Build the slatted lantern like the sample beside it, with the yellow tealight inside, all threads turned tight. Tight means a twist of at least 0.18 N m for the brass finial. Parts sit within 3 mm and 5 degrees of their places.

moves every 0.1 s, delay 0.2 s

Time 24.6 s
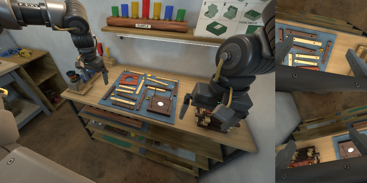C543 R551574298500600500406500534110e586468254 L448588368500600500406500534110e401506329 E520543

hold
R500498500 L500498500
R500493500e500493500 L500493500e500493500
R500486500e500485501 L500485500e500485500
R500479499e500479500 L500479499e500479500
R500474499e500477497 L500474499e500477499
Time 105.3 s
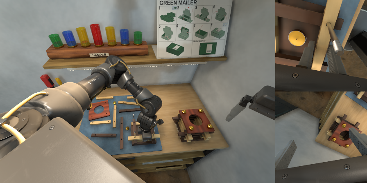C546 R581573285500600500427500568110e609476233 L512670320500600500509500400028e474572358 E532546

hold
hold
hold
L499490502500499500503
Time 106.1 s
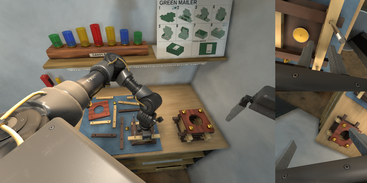C546 R581573285500600500427500568110e609476233 L511665322500600500513500401031e473569359 E532546

L474499524502480499500
L475501523502480499500
L476500522502480499500
L476500522501480499500
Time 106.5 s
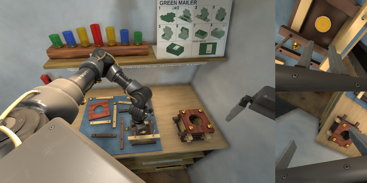C546 R581573285500600500427500568110e609476233 L501664331501600503540502408031e461565362 E532546

L475500522501480499500
L475500523502481499500
L475500523502481499500
L475500523502480499500
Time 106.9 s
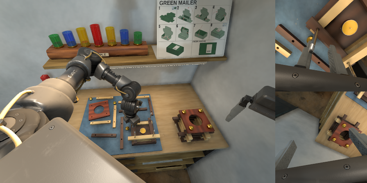C546 R581573285500600500427500568110e609476233 L491664341501600505564503423031e445564363 E532546

L476501522502480499500
L476502522502480499500e471496496
L476504522501480498500e472497494
L476505522501480498500
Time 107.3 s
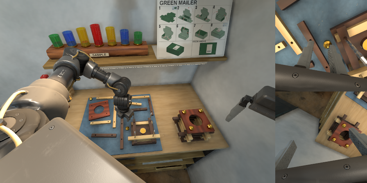C546 R581573285500600500427500568110e609476233 L481664350501600508584504445031e432563361 E532546

L476506522502481498500
L476508522502481498500
L477509522502480497500
L477509522502480497500
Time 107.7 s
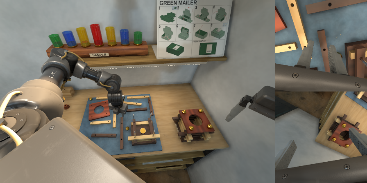C546 R581573285500600500427500568110e609476233 L470667360501599510596502471031e420563359 E532546

L477509521502481498500
L480508519501483498500
L484507515501486498500
L491504508501492499500
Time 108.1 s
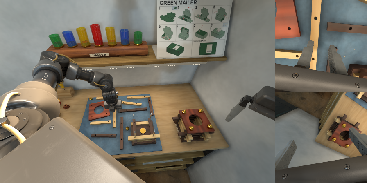C546 R581573285500600500427500568110e609476233 L461671369501599513600499500031e411564355 E532546

L497501503
hold
hold
hold
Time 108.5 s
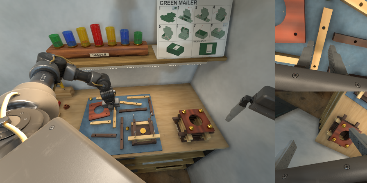C546 R581573285500600500427500568110e609476233 L457672372501599514599497510031e409565353 E532546

L500504497497500500500
L501510494494500500500
L501516491491500501500
L502519490490500501500e515508505
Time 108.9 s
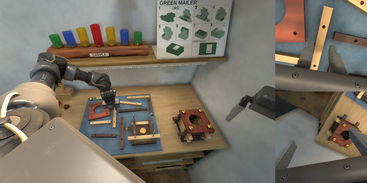C546 R581573285500600500427500568110e609476233 L457673371501599511599498510031e409565354 E532546

L501518493493500501500e513508504
L501516497e509508502
L500513499
L500510500
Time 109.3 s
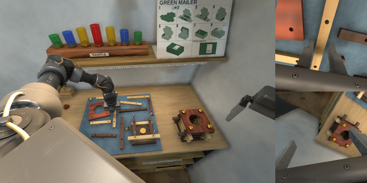C546 R581573285500600500427500568110e609476232 L458680368500600500599500510031e414569355 E532546

L500505500
hold
L500500500
L500500500500500500480
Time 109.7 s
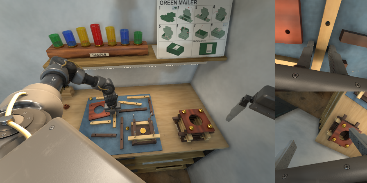C546 R581573285500600500427500568110e609476233 L458684368500600500600500510031e416571355 E532546

hold
hold
hold
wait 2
L500489499
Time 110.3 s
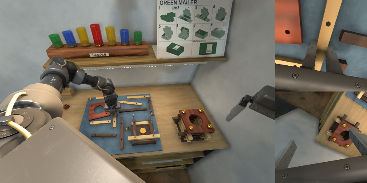C546 R581573285500600500427500568110e609476233 L458684368500600500600500510019e416571355 E532546

L501478498500498500500
L506471494500492500500
L511470489500486500500
L514471486500482500500
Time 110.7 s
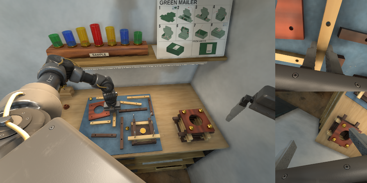C546 R581573285500600500427500568110e609476232 L458678367500600500599500512019e414569355 E532546

L515474485500481500500
L515475485500481500500
L515475484499480500500e507490504
L516475484499480500500e508489505
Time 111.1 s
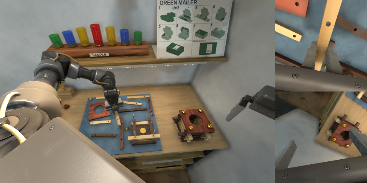C546 R581573285500600500427500568110e609476233 L464666362500600501593500537019e413564356 E532546

L515476484499480500500e510489505
L515476485500480500500
L516476485500479500500
L517477485500479500500e517489506
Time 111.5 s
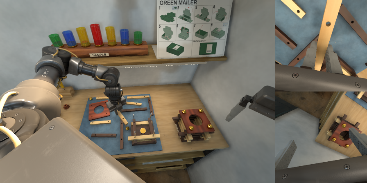C546 R581573285500600500427500568110e609476233 L470656355500600500578500562019e416560357 E532546

L518479487499480500500e522483507
Re500501499 L521483489499480500500e525483508
L524487492500480500500e529484508
L526491493500480500500e531486508
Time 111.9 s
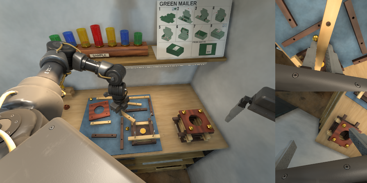C546 R581574285500600500427500568110e610476233 L478648349500600500557500582019e422556360 E532546

Re500500500 L528493496500480500500e532489506
L530497498499480500500e532496504
L532499500499480500500
L533501500500480500500
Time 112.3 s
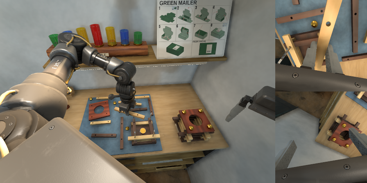C546 R581573285500600500427500568110e609476233 L489644347500600500530500595019e435549363 E532546

L532501500500480500500
L528500500500483500500
L523500500500486500500
L513500500501492499500
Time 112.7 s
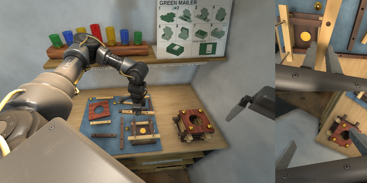C546 R581573285500600500427500568110e609476233 L502644347500600500502500600019e449550364 E532546

hold
hold
hold
hold
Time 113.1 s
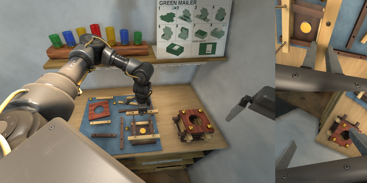C546 R581573285500600500427500568110e609476233 L507644347500600500492500600019e454551364 E532546

L501501500
L502502501
L502504501
L501505501
